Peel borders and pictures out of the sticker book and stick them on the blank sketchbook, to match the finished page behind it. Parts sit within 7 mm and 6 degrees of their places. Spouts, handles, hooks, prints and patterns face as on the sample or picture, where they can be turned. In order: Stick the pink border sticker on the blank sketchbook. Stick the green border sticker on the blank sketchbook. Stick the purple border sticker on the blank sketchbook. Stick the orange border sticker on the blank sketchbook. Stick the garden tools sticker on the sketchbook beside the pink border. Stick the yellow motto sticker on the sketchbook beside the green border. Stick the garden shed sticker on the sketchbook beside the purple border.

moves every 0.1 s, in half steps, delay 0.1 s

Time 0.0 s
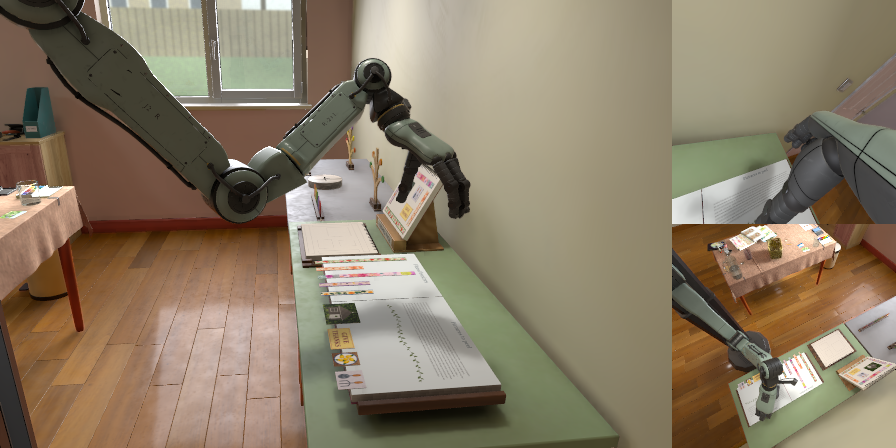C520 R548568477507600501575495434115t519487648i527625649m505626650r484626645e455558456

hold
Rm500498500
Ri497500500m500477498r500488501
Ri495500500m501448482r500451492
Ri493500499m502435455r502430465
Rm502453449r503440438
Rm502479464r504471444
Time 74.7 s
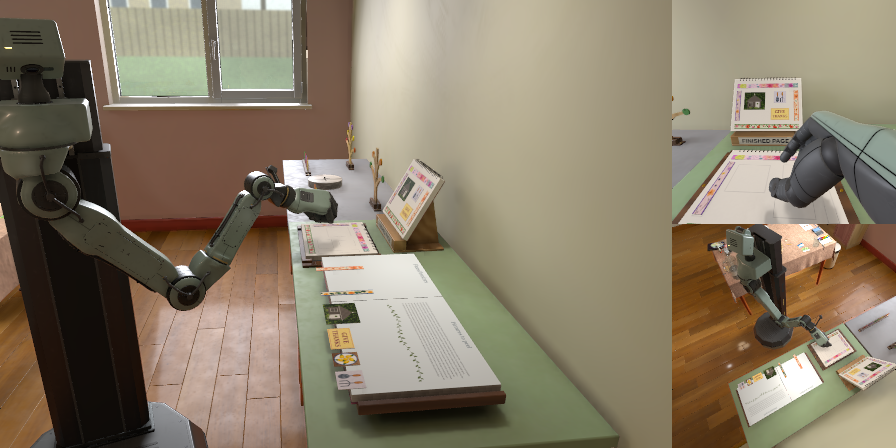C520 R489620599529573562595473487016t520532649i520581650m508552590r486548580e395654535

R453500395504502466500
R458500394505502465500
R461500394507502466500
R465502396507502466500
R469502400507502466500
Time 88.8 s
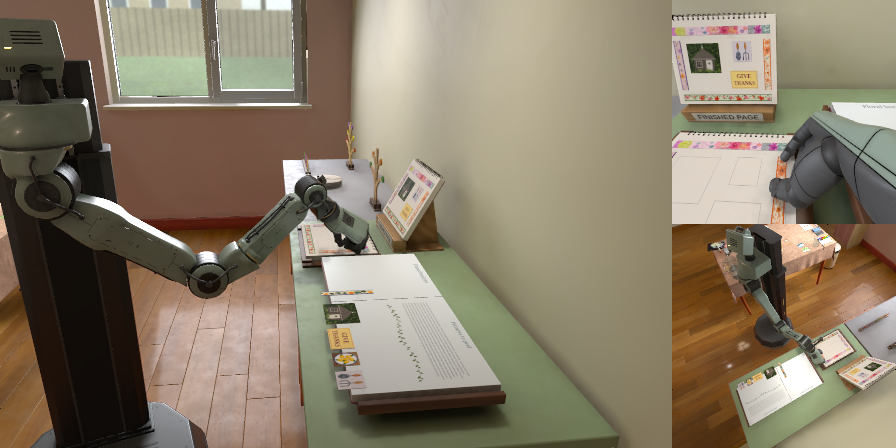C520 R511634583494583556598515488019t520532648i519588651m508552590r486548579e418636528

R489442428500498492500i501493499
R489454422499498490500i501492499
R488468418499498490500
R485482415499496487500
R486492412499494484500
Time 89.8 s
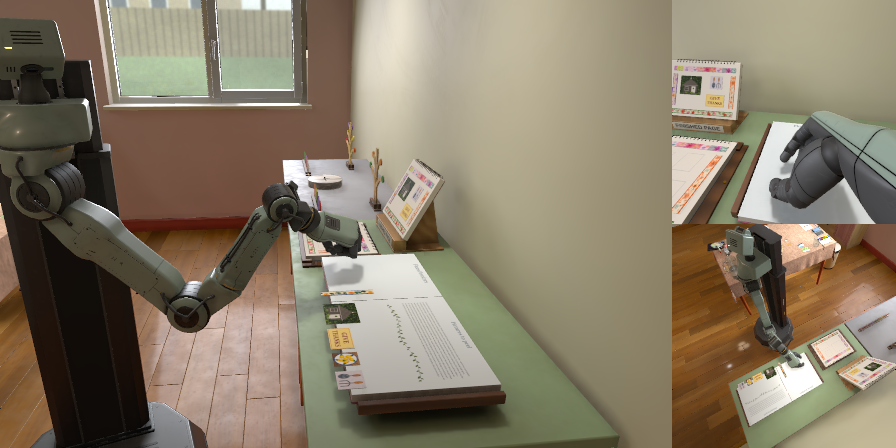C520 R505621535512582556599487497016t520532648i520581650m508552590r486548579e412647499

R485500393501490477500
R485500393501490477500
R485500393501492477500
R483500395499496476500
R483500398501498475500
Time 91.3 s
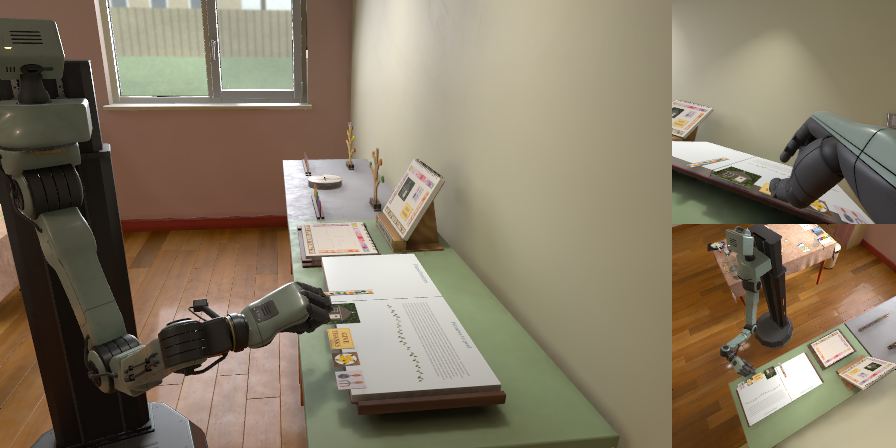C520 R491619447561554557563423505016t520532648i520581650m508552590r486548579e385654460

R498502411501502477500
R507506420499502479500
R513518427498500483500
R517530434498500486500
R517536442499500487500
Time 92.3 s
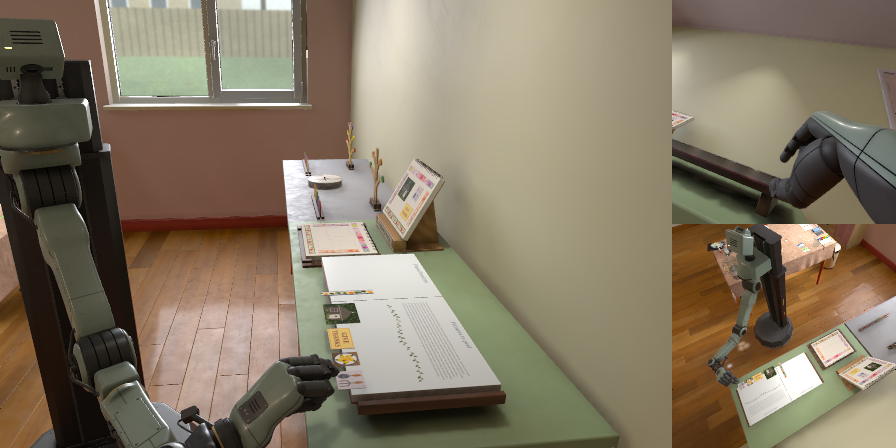C520 R497629414573535558539408505016t520532648i520581650m508552590r486548579e392638442

hold
R503500500t500501501i500497500
R510502502t500504500i501494500
R518502502i501494500
R523504503t500505500i501494500
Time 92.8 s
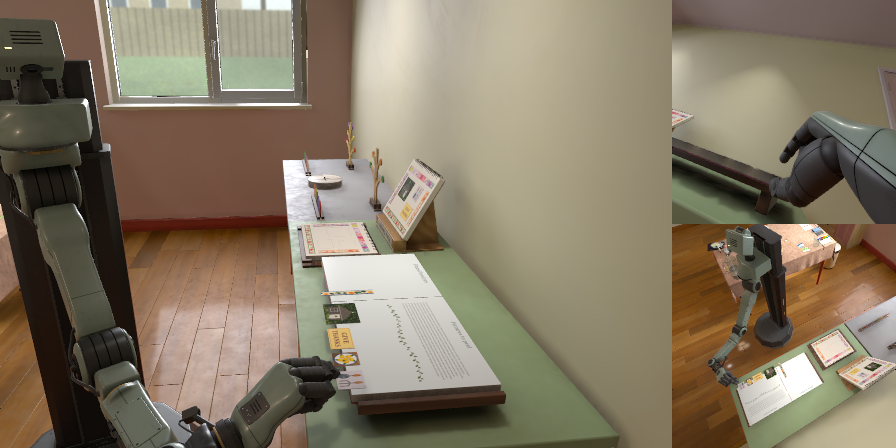C520 R498629414573536558540409506014t520533649i521579650m508552590r486548579e392637442

R525506504t500504500i500494500
R523506503t500504500i500494500
R518504502t500504500i501494500
R510502502t500504500i501494500
Rt500504500i501494500
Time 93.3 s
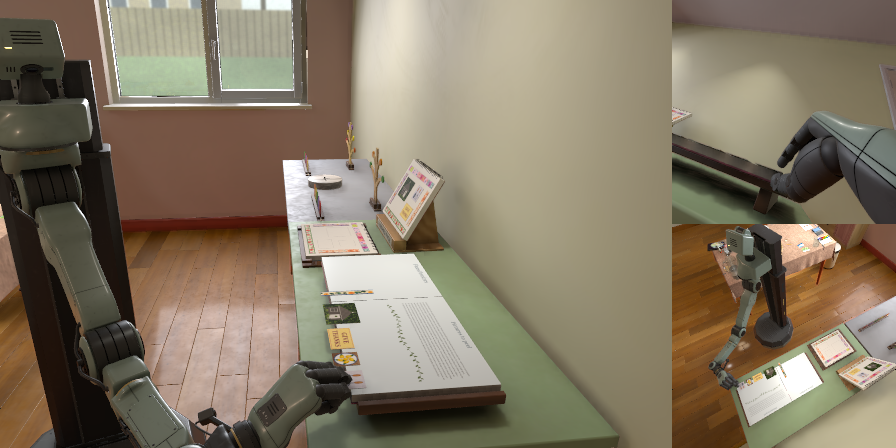C520 R504631415573536558540408506002t520540649i522569651m508552590r486548579e397632441

Rt500505500i501494500
Rt499505500i500496499
Rt500505500
Rt500503500
Rt501505498i501495498m500500499
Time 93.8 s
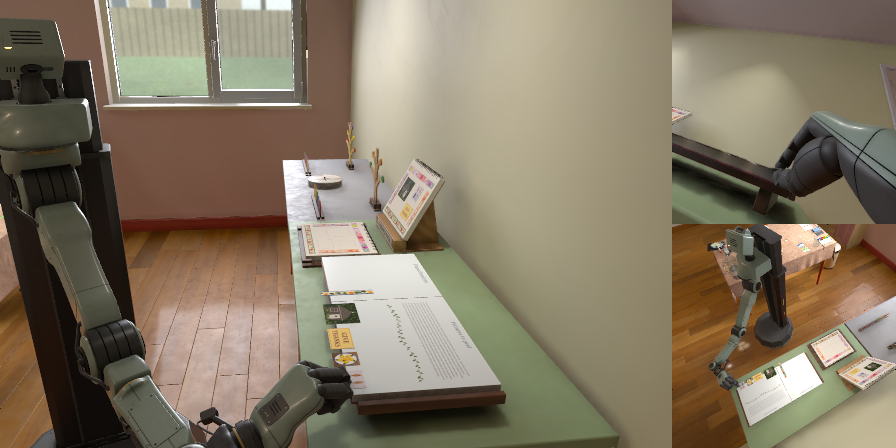C520 R504631415573536558540409506000t520544649i523561650m508552590r486548579e397633441

Rt501508497i502492497m500500497r500500497
Rt501511496i502489496m500500496r500500496
Rt501512496m500500496
R500500500497500500500i501491497m500500496r500500497
R500500500490498498500m500500496r500500497
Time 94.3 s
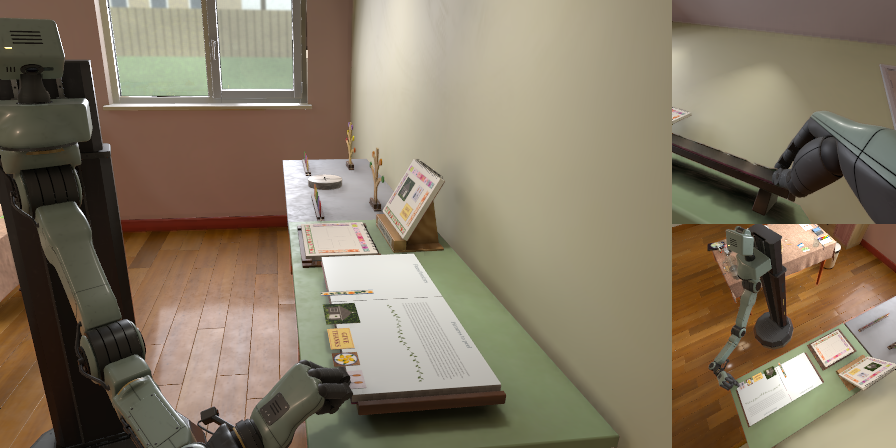C520 R504631415574536558540408506000t520544649i523559649m508552586r486548576e397632441

R499498501480496497500t501511497m500500496r500500497
R499496501475494496500m500500496r500501497
R500494503472492496500m500500496r500501497
R500492503470490495500
R498492504469490493500m500501497r500501497
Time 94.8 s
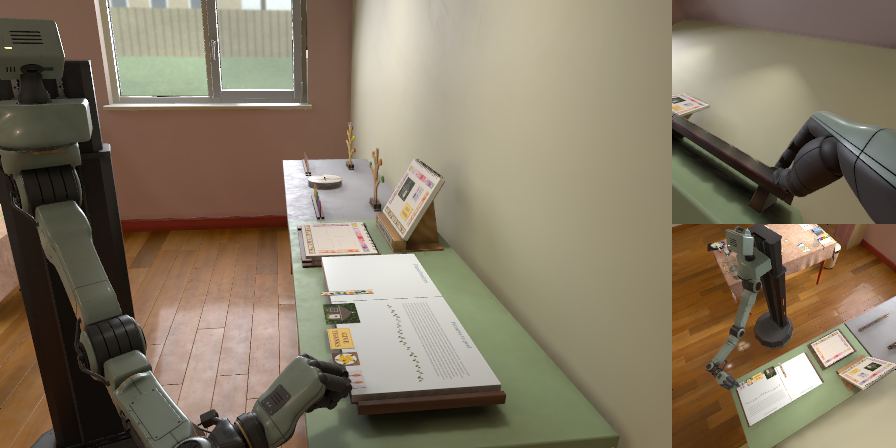C520 R504630416572544553536410527000t520545649i523560650m508552579r486549571e399626438

R498492504468492495500
R500492506466492493500
R500494506468490492500m500501499r500502498
R498494504471490489500
R498494504472490488500
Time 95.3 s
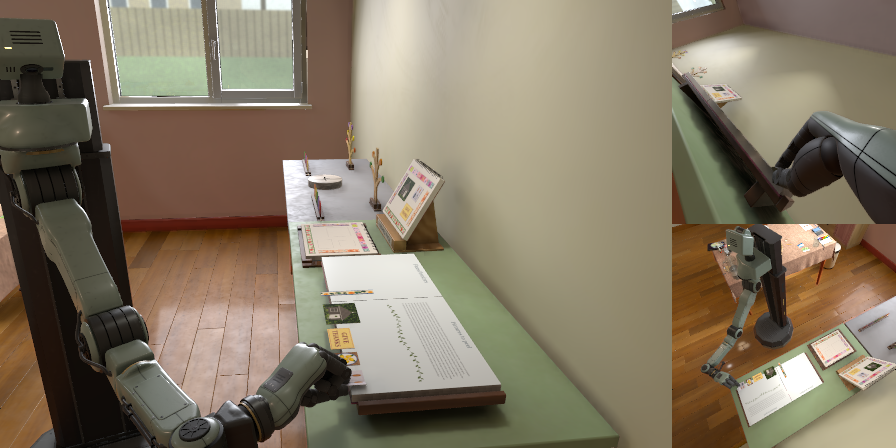C520 R504629416572553545527419553000t520545649i523560650m508554576r486551568e402621436

R498496504474490487500
R498496504474486484500
R498498504472484482500
R500498506472484479500
R500498506475484479500
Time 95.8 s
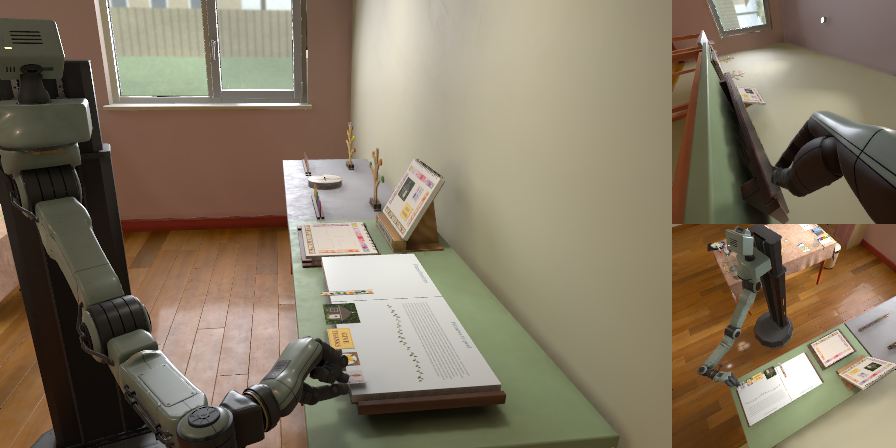C520 R504628417575553539509433574000t522544649i523560650m508554576r486552567e404614434

R498496507476484481500t497512496
R500496508475486482500
R500496508476488484500t496515495
R500494508478492488500
R500492508480496494500
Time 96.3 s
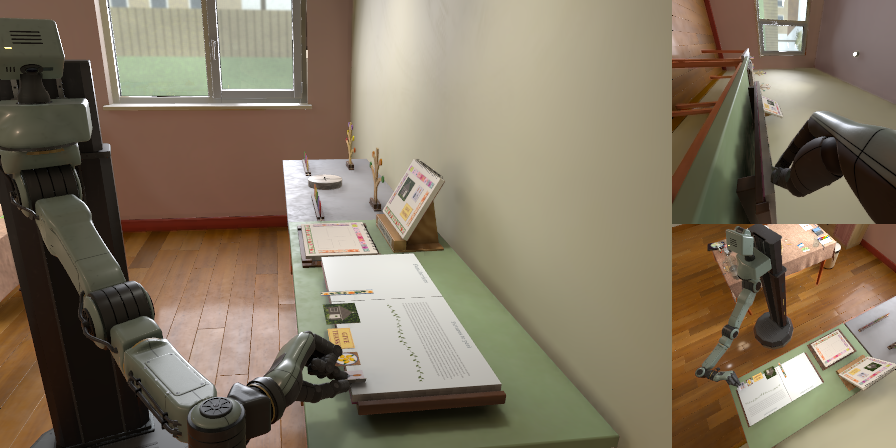C520 R504627418580547537487454588000t521544649i523559649m508554576r486552567e407608432

R500490508483500497500
R498486507484500498500
R498484507487500498500
R498490504
hold
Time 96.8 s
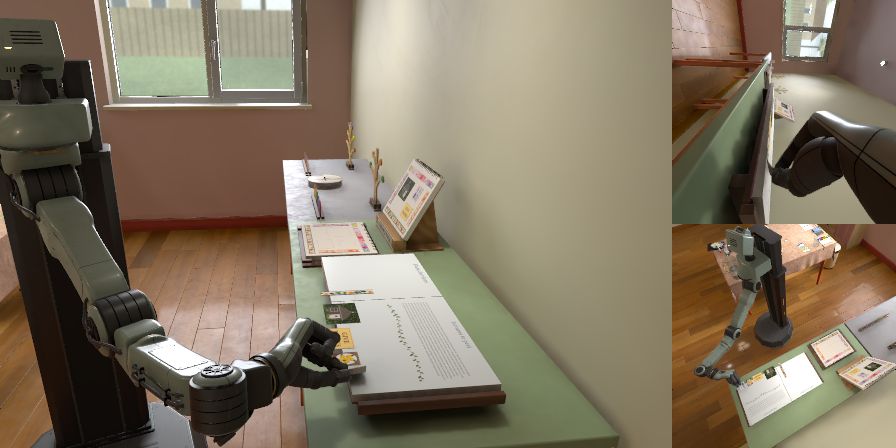C520 R503624420581550530485468594000t521545649i523559650m508554576r486552567e406614435

R500500500500500500500
hold
hold
R501488513
R501476527
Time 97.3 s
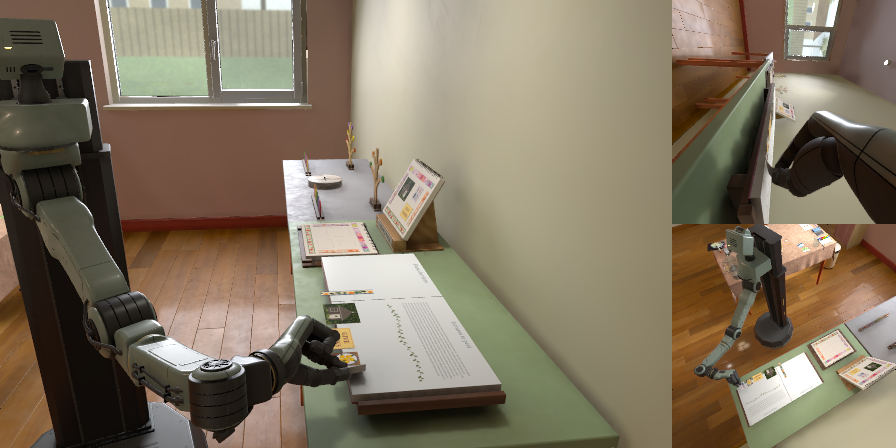C520 R503624420581550530485468594000t521545649i523559650m508554576r486552567e406615436

R500476538503500500500
R502480545
R500490552503500500500
R500496561
R502500569501500501500
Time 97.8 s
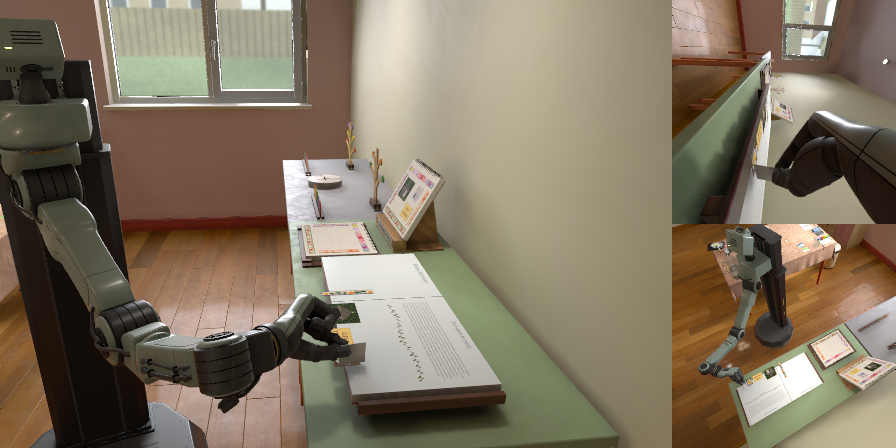C520 R503619433581550530486467593000t521545649i523559650m508554576r486552567e406625443

R502500575503502503500
R501502582503502503500
R500502585501502501500
R502502592501502501500
R502502595503502503500
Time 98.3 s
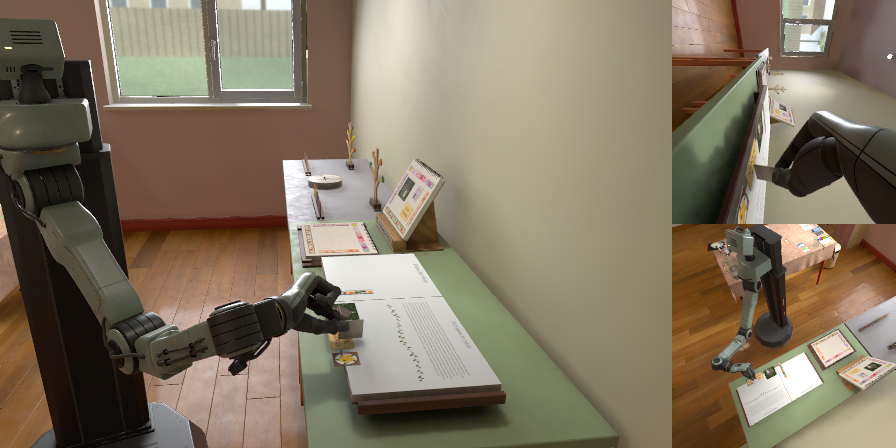C520 R504619455580552528489466593000t521545649i523559650m508554576r486552567e404638456

R501502598t498513496i502490497
R501502600503500503500
R501504600503502503500
R501504600503502503500
R501502600
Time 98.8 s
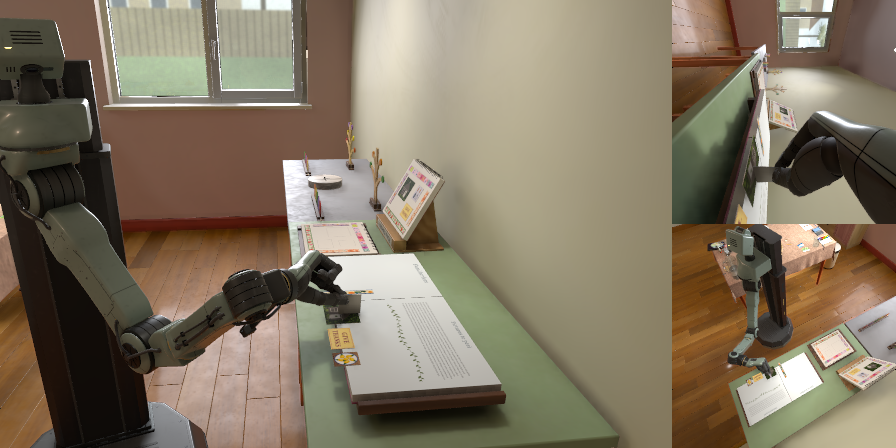C520 R504620479580554528492464593000t520546649i523561650m508554576r486552567e403646468

R503500599501500501500
R501502598503500503500
R500502593504500502500
R500502591
R502502592504500499500
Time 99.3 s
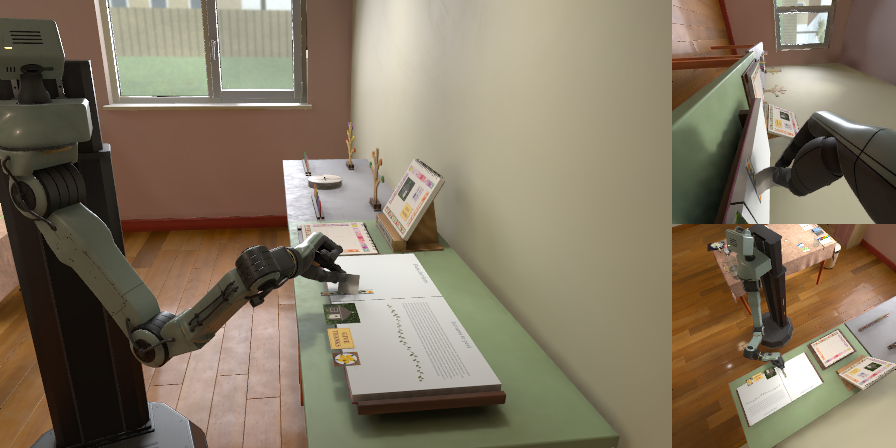C520 R504621506579555528494462592000t520546649i523561650m508554576r486552567e402652482

R500502593506500500500
R500502593507500499500
R500502596506500497500
R500502596507500496500
R500502596507500496500
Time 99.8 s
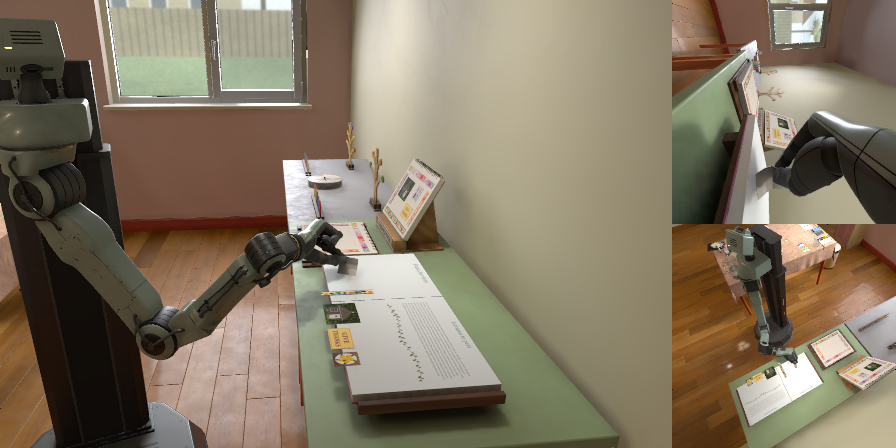C520 R504621532579554530494459591000t520546649i523561650m508554576r486552567e400656495

R502504595507500496500
R500502593507500496500
R499502592507500496500
R499502589509500495500
R500504588509500495500
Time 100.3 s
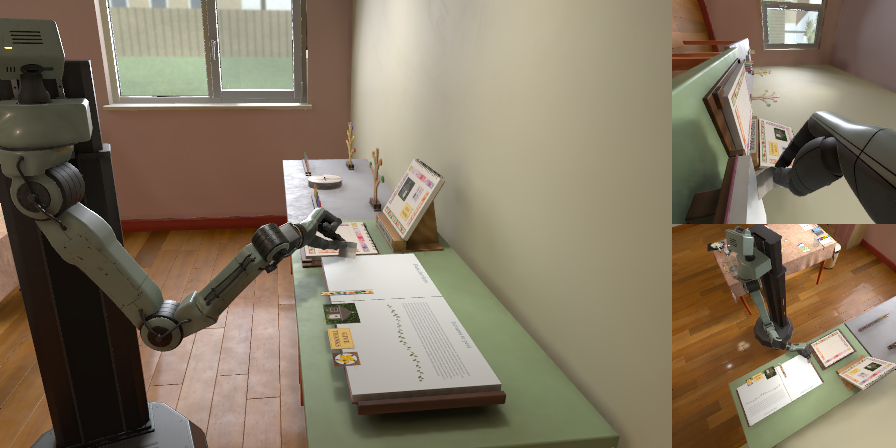C520 R504622561581549533493452588000t520546649i523561650m508554576r486552567e396659509

R500504585507500496500
R499502581506500497500
R499502575506500497500
R501504571504500499500
R501506568504500499500t500512496
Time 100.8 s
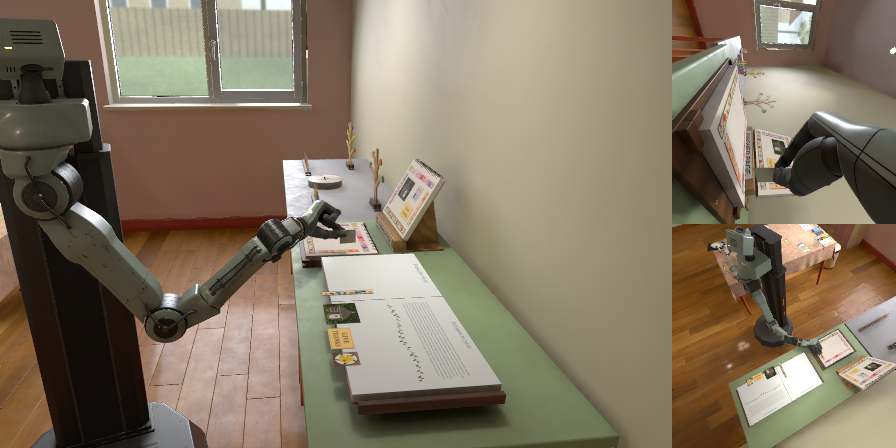C520 R504623584582545535492447585000t519546649i523561650m508554576r486552567e395658518

R501506565
R501508559503502500500
R500510555
R499510548503500500500
R499508537
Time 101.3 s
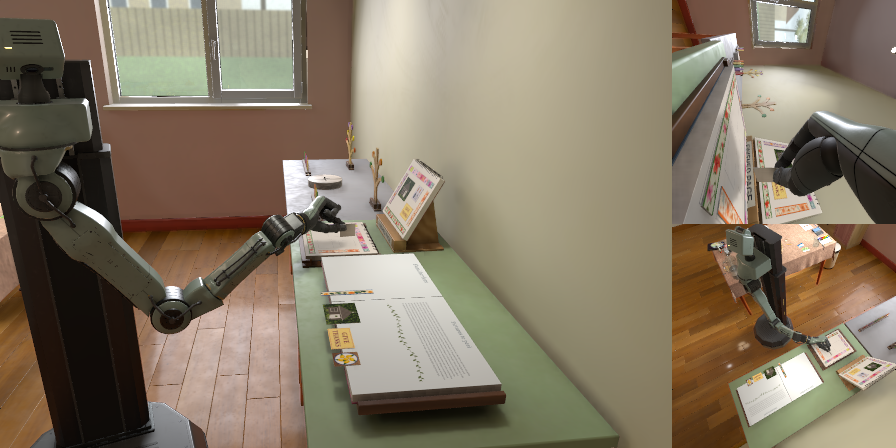C520 R504625600582544536493446584000t519546649i523561650m508554576r486552567e394657524

R499504520
hold
hold
hold
hold
R501508499t501512496
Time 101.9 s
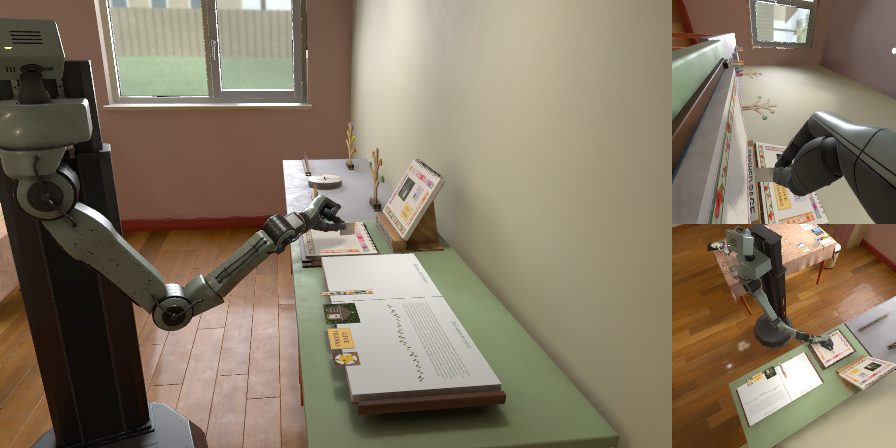C520 R504626605582544536493445583000t519546649i523561650m508554576r486552567e394657526

R500516497497500500500
R499520496494500500500
R500520494494500500500
R502518493492500500500
R502514490489500500500
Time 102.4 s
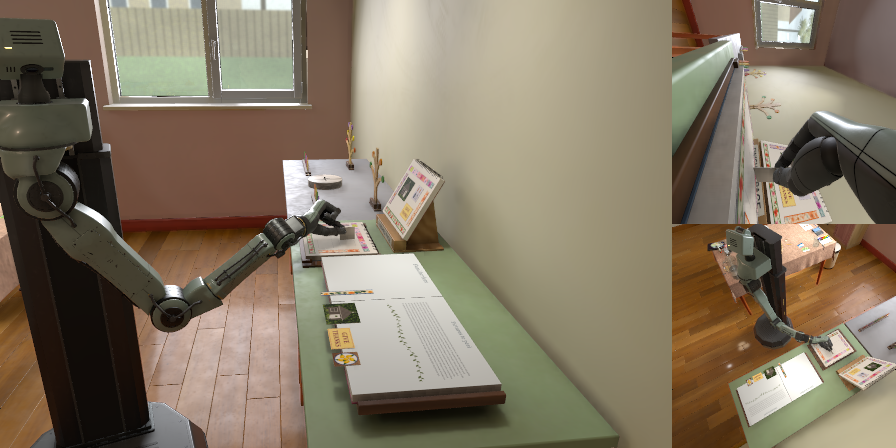C520 R504630604583544535493447585000t520546649i523561650m508554576r486552567e393658525

R500512489486500500500
R502508490486500500500
R502504496
hold
hold
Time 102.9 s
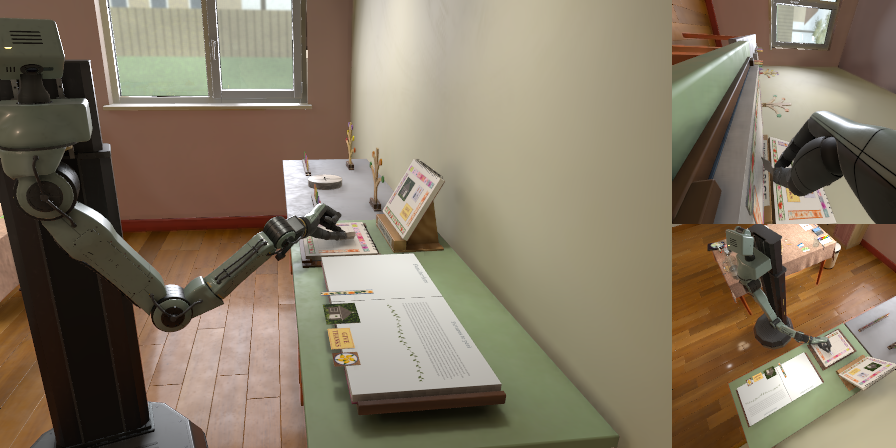C520 R505633601583547530492457590000t520546649i523561650m508554576r486552567e394657525

hold
R499504499492500500500
R499506499486500500500
R500508497482502501500
R500508497480502499500t502512496
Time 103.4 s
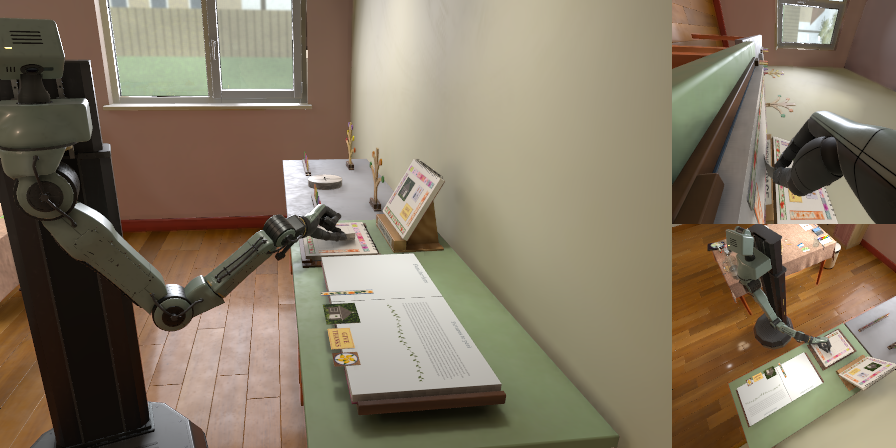C520 R505634601583549527492463593000t520546649i523561650m508554576r486552567e395656526

R499508496480502499500
R500508494483500500500
R500504497492500500500
hold
hold
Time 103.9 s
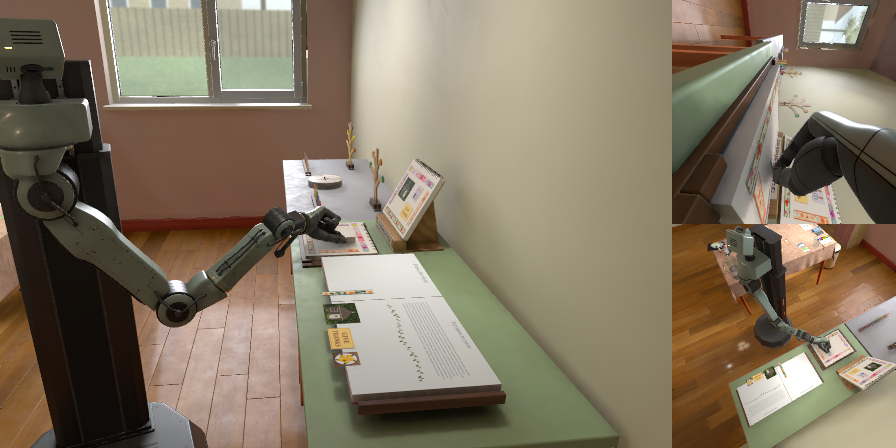C520 R505636600583552519493476597000t520546649i523561650m508554576r486552567e396655528

R500500503487500501500i501490497
R500502506475498499500t502510497i501491497
R498502507470498498500t501508498i500492497r500499501
R500506506472500499500t501508498m500499501
R500508503476500501500t501507498i501494498m500499502r500499502
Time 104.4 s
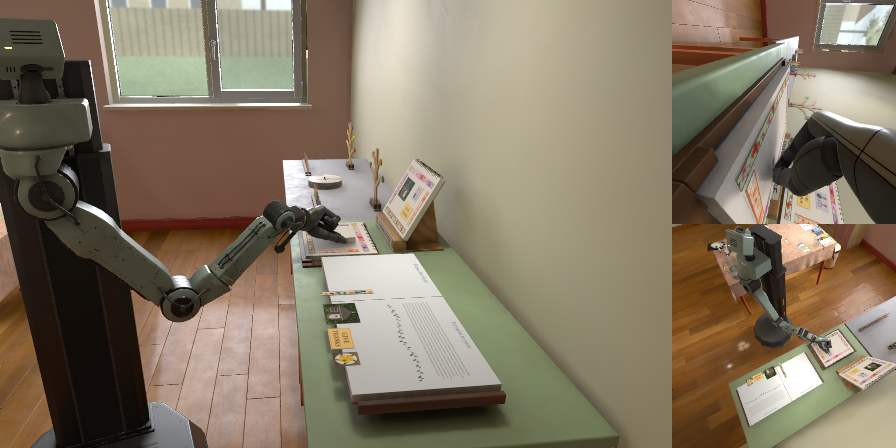C520 R505636600584553512492491599000t520546649i523560650m508554576r486552567e399653531

R500512503482500501500i501496499m500499503r500499502
R500512503486500500500r500499503
R500514500489500500500t501507498m500500502
R500516500493500501500t500507498m500500502
Rr500500501
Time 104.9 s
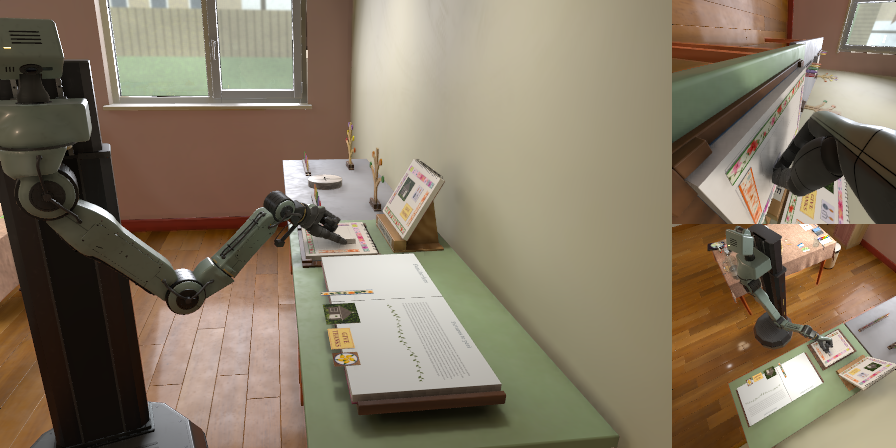C520 R505638601585553503492508599000t520544649i523560650m508553579r486550571e400650535

Rm500500502r500500501
hold
Rt500505499i500497499
R501516499t500502500i500499500m500500499
R502516496t500499500i500501500
R500516492
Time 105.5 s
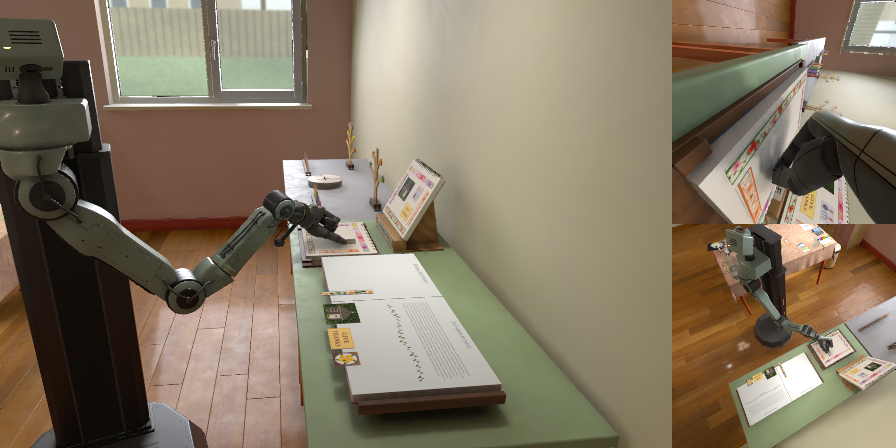C520 R505638600585553503492508599000t520544650i523561650m508553581r486550572e400650535

R503516489t500499499
R502516487t500500499i500499500
R503518486t499497499i500501500
R502518484500502503500t498494500i499506500m500500503r500499502
R502518484t497490499i498515500m500499506r500499505
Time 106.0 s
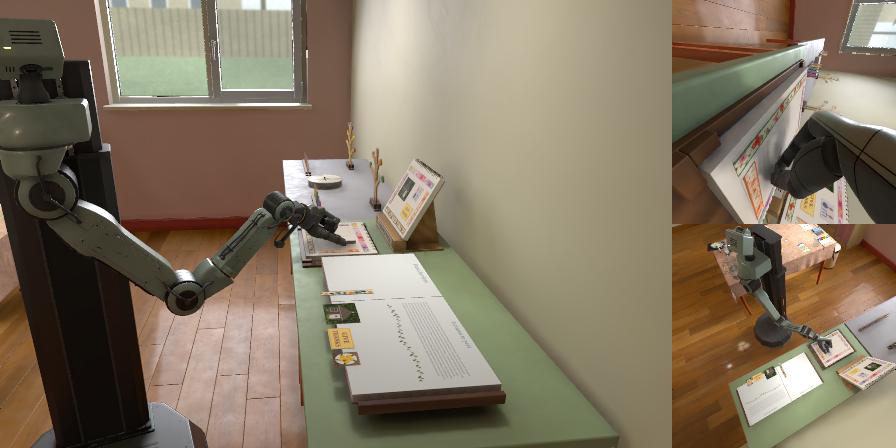C520 R505638599585553504492506599000t522542649i522565651m508553581r487550572e400651534

R500516483t496485499i498518497m500500507r500499506
R500518483t496483499i497527496m500500505r500499505
R500516492t499494500i498520495
R497514497t501501501i499515498m500500502r500500502
Rt501504501i499509500r500500501
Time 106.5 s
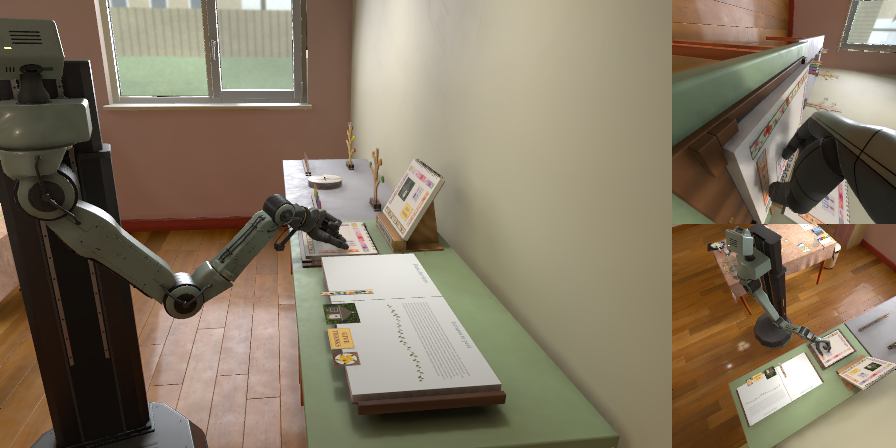C520 R506638595585553502493506600025t519527648i519590646m508553588r487548579e400652532

Rt501504500i500504502
Ri499502503
R494512505i500500503
R496512504t500501500i500499503
R497508503i500498502
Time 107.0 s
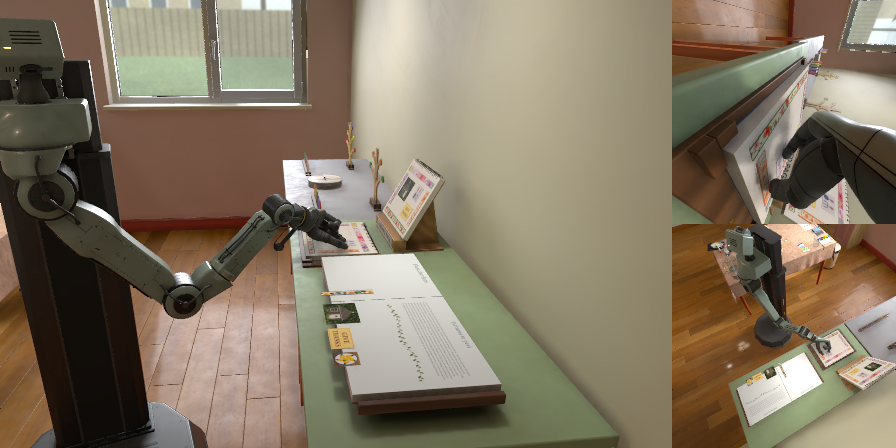C520 R505638595585553503493506600020t520531648i519588649m508553589r487548580e400652532

R499498501i500498501
R500492497496498501500i501497501
R502492482490498501500i501496500
R504496472487500501500i501495500
R506502480492500500500i500496499
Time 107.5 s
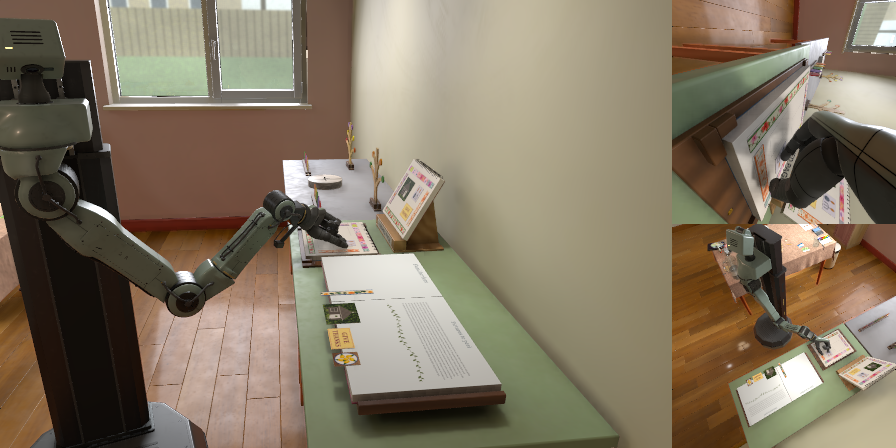C520 R505637592584554500492512599017t520531648i520583651m508553589r487548580e401650532

R513506493
R530504502
R538504508i500499500
R528502521
R508502531
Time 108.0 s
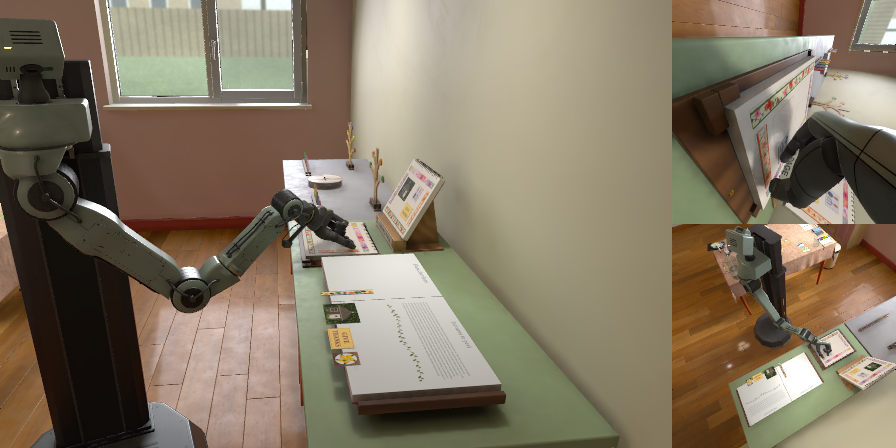C520 R512637593584554499492514599015t520531648i520579650m508553589r487548580e405647533

R495502538
R484502532i500502500
R467502517
R466502496i500503500
R492502477
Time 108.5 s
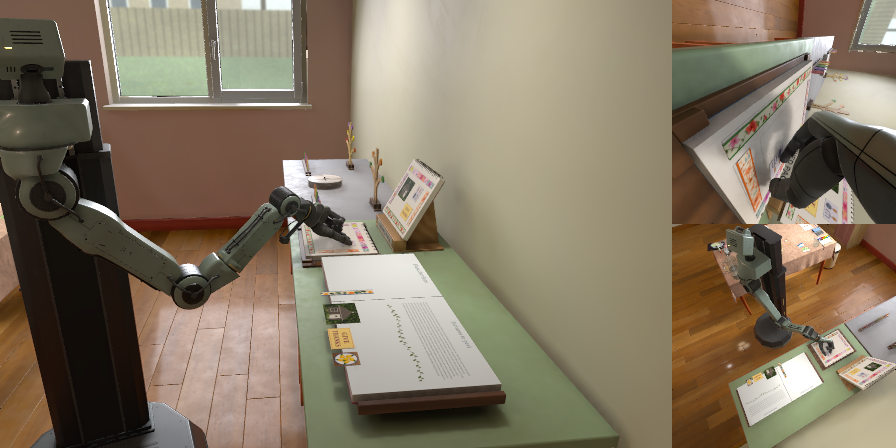C520 R507637599585553499492514599016t520532648i520580650m508553589r487548580e403647536

R514502471
R513504482
hold
R500502500i500499501
hold
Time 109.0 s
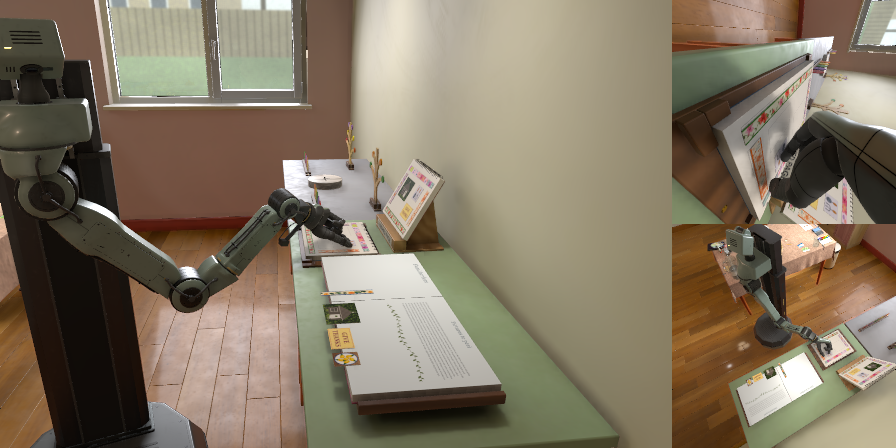C520 R508637595584553500492514599017t520532648i520582650m508553589r487548580e403648534

R500496492501502501500i500498500
R497476473504502502500i500498500
R493456455508502503500
R490442440511502503500
R489444436513502505500i500500499
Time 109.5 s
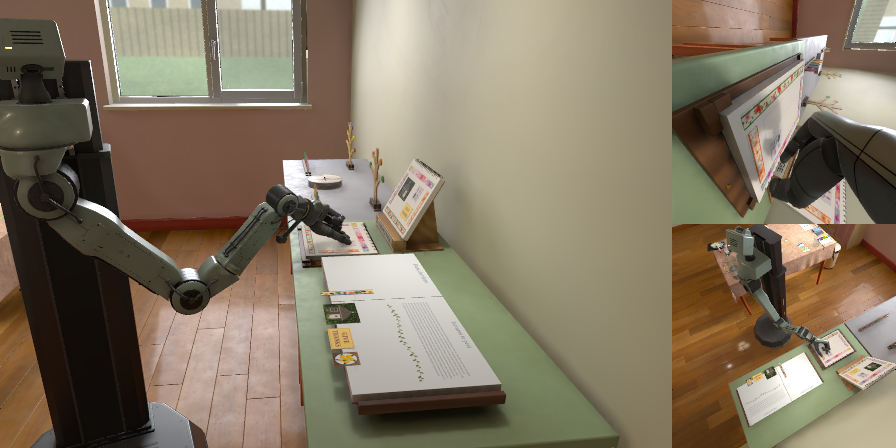C520 R507629586583555501493508599016t520532648i520580651m508553589r487548580e405648530

R491454432515504505500
R489468428517504503500
R487482425518504505500i500501500
R485490423520504506500
R485494420521506508500
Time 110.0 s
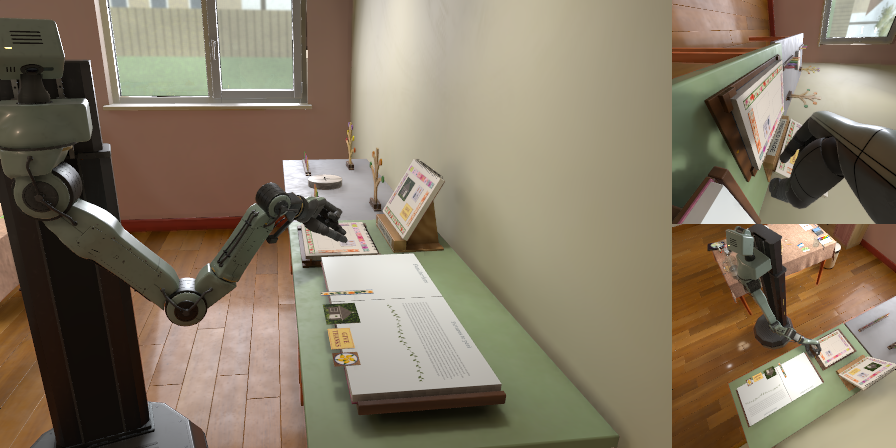C520 R504621566581558508496491600016t520532648i520580650m508553589r487548580e406651518

R484498416524506508500
R481496413527506508500
R478496410527506508500
R478496410529506508500
R479496407529506508500
